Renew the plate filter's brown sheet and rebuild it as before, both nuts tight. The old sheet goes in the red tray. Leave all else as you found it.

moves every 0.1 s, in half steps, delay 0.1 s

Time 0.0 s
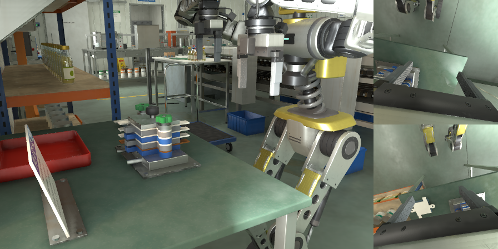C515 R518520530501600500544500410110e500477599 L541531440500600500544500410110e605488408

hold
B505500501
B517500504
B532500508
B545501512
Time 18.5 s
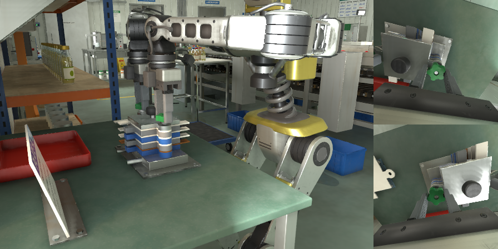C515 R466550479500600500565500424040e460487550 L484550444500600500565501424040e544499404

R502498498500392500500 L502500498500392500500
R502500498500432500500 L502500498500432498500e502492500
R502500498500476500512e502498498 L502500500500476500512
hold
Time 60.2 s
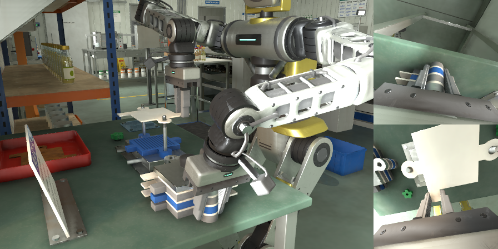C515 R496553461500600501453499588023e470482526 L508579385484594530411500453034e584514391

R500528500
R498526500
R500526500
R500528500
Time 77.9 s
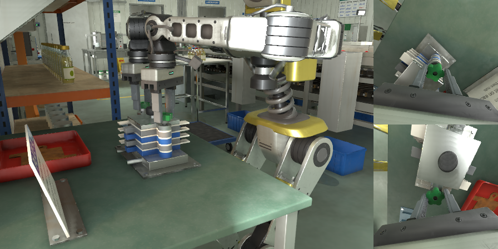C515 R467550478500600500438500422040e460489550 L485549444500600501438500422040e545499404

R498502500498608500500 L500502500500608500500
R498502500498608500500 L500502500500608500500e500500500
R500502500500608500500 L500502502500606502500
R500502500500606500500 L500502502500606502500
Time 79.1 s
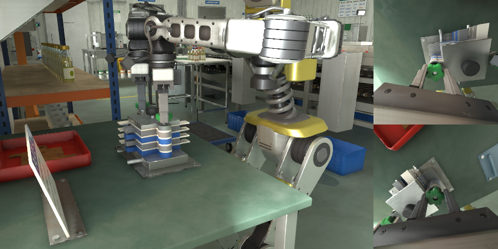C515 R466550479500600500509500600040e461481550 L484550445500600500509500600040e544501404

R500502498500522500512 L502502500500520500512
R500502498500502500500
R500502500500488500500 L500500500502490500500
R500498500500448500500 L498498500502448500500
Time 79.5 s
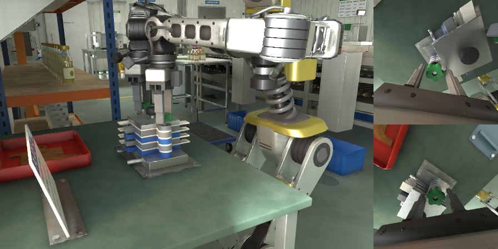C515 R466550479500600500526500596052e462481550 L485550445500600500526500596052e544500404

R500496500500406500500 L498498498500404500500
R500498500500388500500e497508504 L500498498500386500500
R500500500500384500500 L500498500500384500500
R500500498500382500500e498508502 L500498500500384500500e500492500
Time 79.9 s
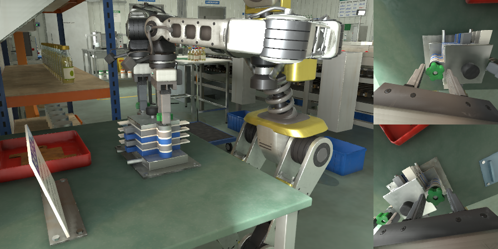C515 R466550479500600500467500594052e461483550 L485550445500600500467500594052e544501404

R500500498500384500500 L500500498500384500500
R500500500500384500500 L500500498500384500500
R500500500500384500500 L500502500500384500500
R500500500500382500500 L500500500500382500500e500496500
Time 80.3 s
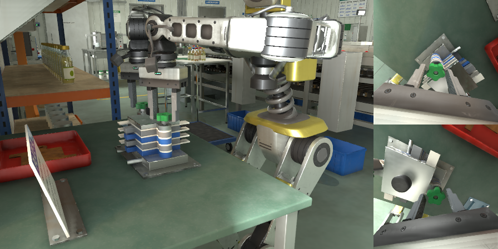C515 R467550479500600500406500534052e460486550 L485549444500600500406500534052e544500404

R500500500500382500500 L500500500500382498500
R500500500500384500500 L500500500500384500500e500494500
R500502500500384500500 L500502500500384500500
R500500500500384500500 L500500500500384500500
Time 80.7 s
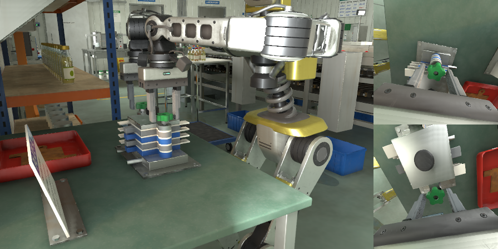C515 R467550479500600500415500448052e460488550 L485550444500600500415500448052e544500404

R500500500500384500500 L500500500500384500500e500494502
R500500498500384500500e500510502 L500500500500384500500
R500498500500384500500 L500498500502382500500
R500498500500382500500 L500498500502382500500
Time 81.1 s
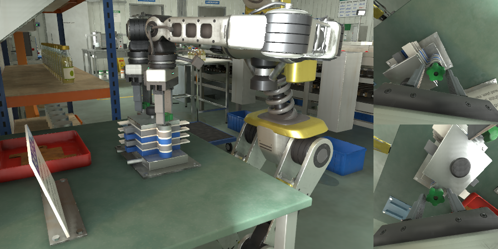C515 R467550479500600500487500401052e459491551 L485550444500600500487500401052e544498404

R500504500500382500500 L502502500500384498500
R498502500500384500500 L500500500500384500500
R500500500500384500500 L500500500500384500500
R500500500500384502500e500500500 L500500500500384500500e500494502
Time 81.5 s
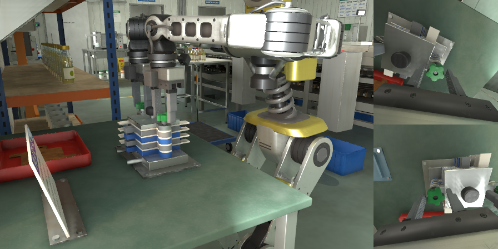C515 R466550479500600500569500428052e459493551 L485549444500600500569500428052e544498404

R500500500500392502500 L500500500500392500500
R500498500500432500500 L500500500500432500500
R500500500 L500500500500476500500
hold
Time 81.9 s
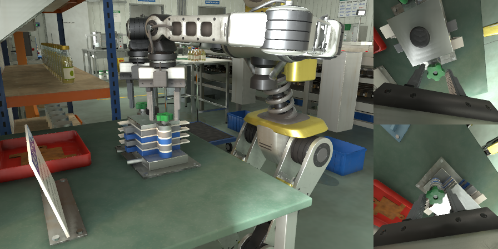C515 R467549479500600499600500493052e459494551 L485549444500600500600500493052e544498404

hold
R500500500500502500477 L500500500500502500477
R500500500500510500500 L500500500500510500500
R500500500500550500500 L500500500500552500500
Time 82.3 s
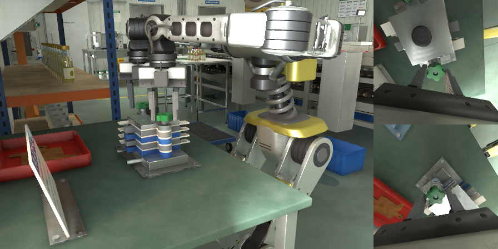C515 R467550479500600500600500491041e459494551 L485550444500600500600500491040e544498404

R498500500500594500500 L500500500500594500500e500498500
R498500502500614500500 L500500500500612500500
R498500502500618500500 L500500500500618500500
R500500502500618500500 L500500502500618500500
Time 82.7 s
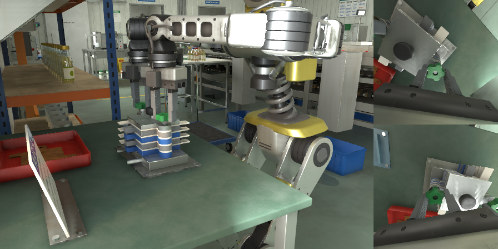C515 R467550479500600499572500430041e459493551 L485550444500600500572500431040e544498404

R500500502500616500500e502486498 L500500502500616500500e500500500
R500500502500616498500 L500500502500616500500
R500500500500616498500 L500500502500618500500
R500500500500616500500 L502500502500618500500
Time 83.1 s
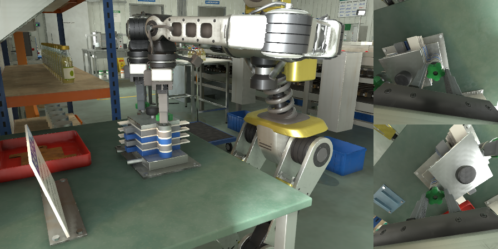C515 R466550479500600500480500402041e459491551 L485550444500600500480500402040e544499404

R502500500500618500500 L502500502500616500500e500500500
R502500500500618500500 L502500502500616500500
R502500500500616500500e502488500 L502500502500618500500
R502500500498616500500 L502500500500618500500
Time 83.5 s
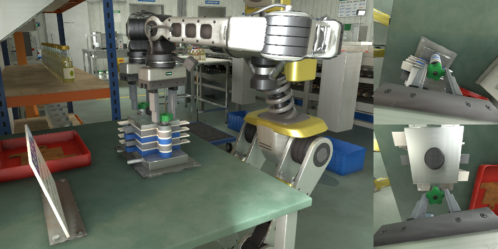C515 R466550479500600500416500445041e459489551 L484550444500600500417500444040e544500404

R502500498498616500500 L502500500500618500500
R502500498500616500500e504484501 L502500500500616500500e498498498
R502500498500618500500 L502500500500616500500
R502500498498618500500 L502500500500618500500
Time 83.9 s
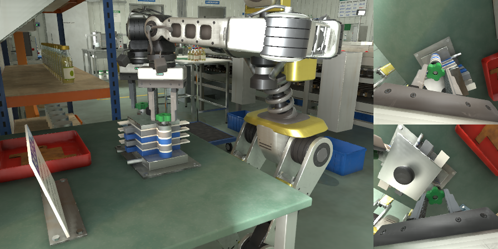C515 R466550479500600500405500530041e460487550 L484550444500600500405500530040e544500404

R500500498498616500500 L502500498500618500500e500500500
R500500498498616500500 L502500498500616500500
R501500496498618500500e505484497 L502500498500616500500
R501500496498618500500 L502500498500618500500
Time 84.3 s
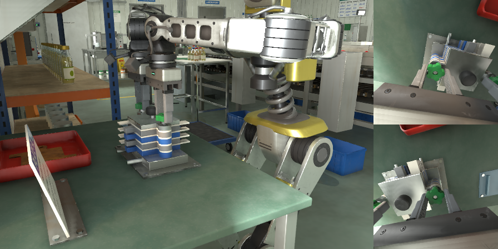C515 R467550479500600500464500593041e461484550 L485550445500600500464500593040e544501404

R498500498498608500500 L500500498500610500500
R498500498498566500500 L500500498500566500500e502498498
R498500498498524500512 L500500498500522500512
hold
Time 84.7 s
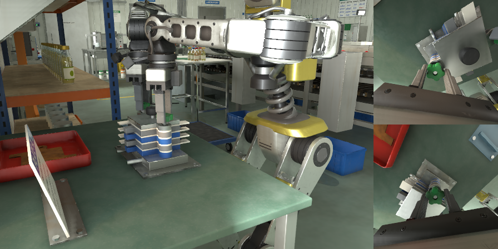C515 R467550479500600500527500596052e461481549 L485550445500600500526500596049e544501404

R500500498500490500500 L500500498500490500500
R500500500500448500500 L500500500500448502500
R500500500500404500500 L500500500500404502500
R500500502500386500500e497510504 L500500500500386500500e500494500
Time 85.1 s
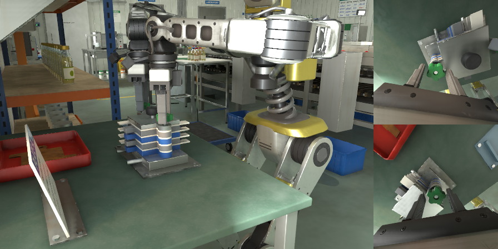C515 R467550479500600500488500599053e461483550 L485550444500600500488500599052e544501404

R498500502500384500500 L500500500500384498500
R500500500500384500500 L500500500500384500500
R500500500500384500500 L500500500500384500500
R500500500500382500500 L500500500500384500500e502494498
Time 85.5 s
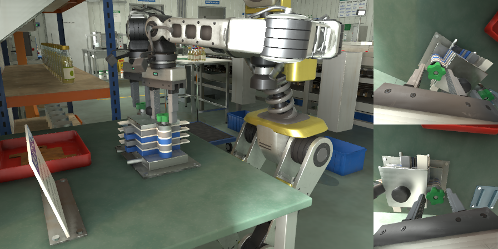C515 R466550479500600500416500554053e460486550 L485550444500600500416500554052e544501404

R500500500500382500500 L500500502500384500500
R500502500500384500500 L500500500500382500500
R500502500500384500500 L500502500500382500500e500498502
R500500500500384500500e500508502 L500500500500384500500
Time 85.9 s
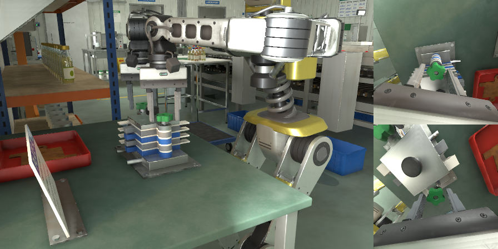C515 R467550479500600500402500478053e460488550 L485550444500600500402500478052e544500404

R500496500500384500500 L500498500500384500500
R500498498498384500500 L500498500500384500500
R500504500500384500500 L500504500500384500500
R500500500500382500500 L498500500500384500500
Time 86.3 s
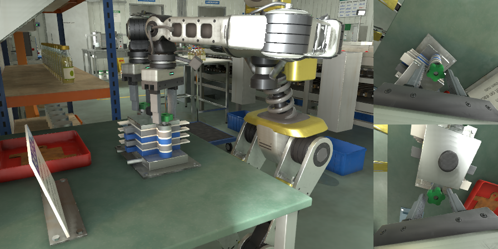C515 R467550479500600500455500411053e459490551 L485550444500600500455500411052e544499404

R500500500500382500500 L500500500500384500500
R498500500500384502500e500502500 L500500500500382500500e502494498
R500500500500384502500 L500500500502382500500
R500500500500384500500 L502498500500384500500
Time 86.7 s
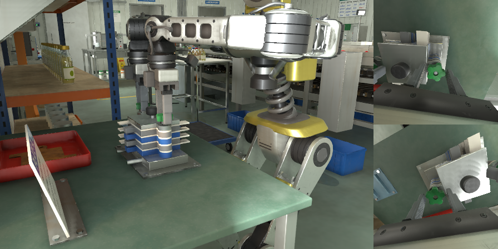C515 R467550479500600499552500414053e459492551 L485550444500600500552500415052e544499404

R500500500502384500500 L500500500500384500500
R500500500502384500500 L500500500500384500500e500494500
R500500500500392500500 L500500500500392500500
R500500500500432500500 L500500500500432500500
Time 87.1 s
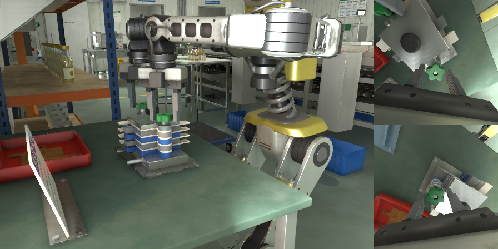C515 R467550479500600500597500475053e459493550 L485550444500600500597500475052e544498404

hold
R500500500
hold
R500500500500500500476 L500500500500500500476
hold
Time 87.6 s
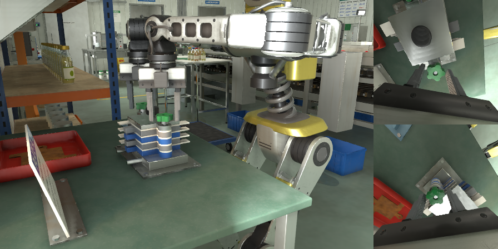C515 R467550479500600500600500494053e459494551 L485550444500600500600500494052e544498404

R500500500500510500500 L500500500500510500500
R498500500500552500500 L500500500500552500500
R498500500500594500500 L500500500500594500500e502500498
R500500500500614500500 L500500500500614500500
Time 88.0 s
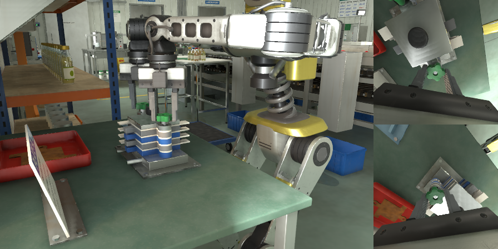C515 R467550479500600500595500468041e459494550 L485550444500600500595500468041e544498404

R500500500500618500500e502490502 L500500500500616500500
R500500500500616500500 L500500500500616500500e502502498
R500500500500616500500 L500500500500618500500
R500500500500616500500 L500500500500618500500
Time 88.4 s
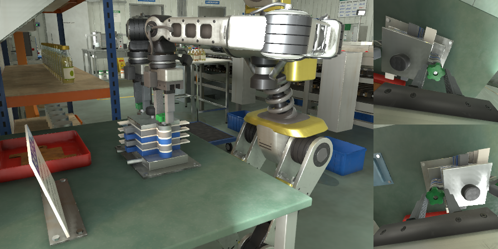C515 R467550479500600500545500411041e459492550 L485550444500600500545500411041e544499404

R500500500500618500500 L500500500500616500500e500502500
R500500500500618500500 L500500500500616500500
R500500500500616500500e502488498 L500500500500618500500
R500500500500616500500 L502500500500618500500
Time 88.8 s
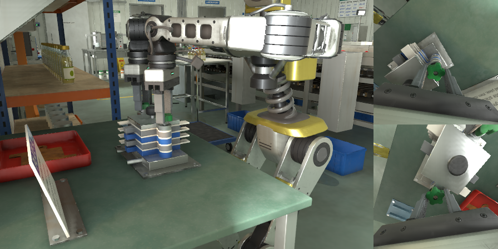C515 R466550479500600500458500409041e459491550 L485550444500600500459500409041e544500404

R500500500500616500500 L502500500500616500500e500500500
R500500498500618500500 L502500500500616500500
R500500498500618500500 L502500500500618500500
R500500498498616500500e504484501 L502500500500618500500e498498498
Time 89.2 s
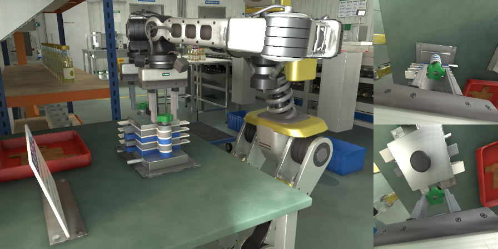C515 R466550479500600500401500487041e460488550 L485550444500600500401500486041e544501404

R500500498498616500500 L502500500500616500500
R500500498500618500500 L502500500500616500500
R500500498500618500500 L502500500500618500500
R500500498500616500500 L502500500500618500500e500498500
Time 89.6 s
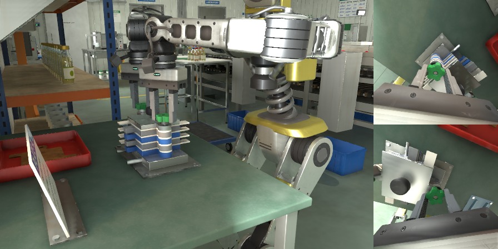C515 R467550479500600500420500560041e460486550 L485550444500600500420500560041e544501404

R500500498500616500500 L502500500500616500500
R500500498498616500500 L502500498500616500500
R500500498500608500500e507480497 L502500498500608500500
R500500498500568500500 L500500498500568500500
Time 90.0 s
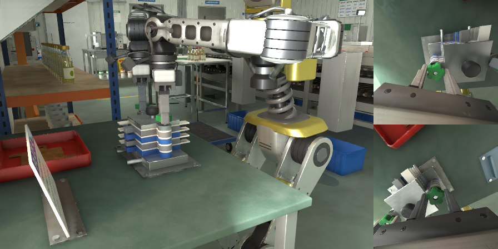C515 R467550479500600500496500600041e461483550 L485550444500600500496500600041e544501404

R498500498500524500511 L500500498500524500511
hold
R500500500500490500500 L500500500500490500500
R502500500500448500500e500500502 L500500500500448500500e500492500
